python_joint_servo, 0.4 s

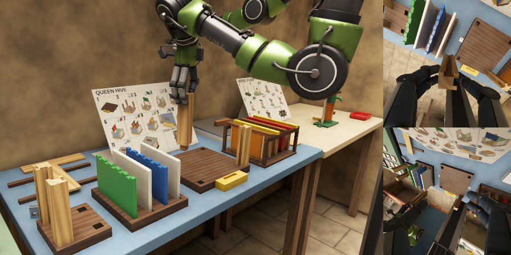R joints 17 50 40 69 -112 100, 657 -237 369, -27 50 -82, -14 -86 -48, 75, tips 0 -46 146, 12 46 147, -12 46 147. L joints -4 2 115 41 -109 109, 457 132 300, 2 3 -100, -2 -100 -3, 24, tips 0 21 144, 12 -20 146, -12 -20 146. Torso joints 815. Base. Camera 114 828 455, 40 -87 -29, -90 -43 3
right.servo_j([0.293, 0.866, 0.693, 1.212, -1.961, 1.739])
right.gripper.move(0.075)
right.move_thumb(0.000, -0.046, 0.146)
right.move_index(0.012, 0.046, 0.147)
right.move_middle(-0.012, 0.046, 0.147)
left.servo_j([-0.068, 0.036, 2.012, 0.708, -1.902, 1.897])
left.gripper.move(0.024)
left.move_thumb(0.000, 0.021, 0.144)
left.move_index(0.012, -0.020, 0.146)
left.move_middle(-0.012, -0.020, 0.146)
torso.move(0.815)
base.move(0.000, 0.000, 0.000)

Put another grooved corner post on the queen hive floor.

right.servo_j([0.293, 0.867, 0.691, 1.211, -1.960, 1.738])
right.move_thumb(0.000, -0.047, 0.146)
left.servo_j([-0.220, -0.003, 1.827, 0.689, -1.840, 1.629])
left.gripper.move(0.009)
left.move_thumb(0.000, 0.007, 0.140)
left.move_index(0.012, -0.008, 0.142)
left.move_middle(-0.012, -0.008, 0.142)
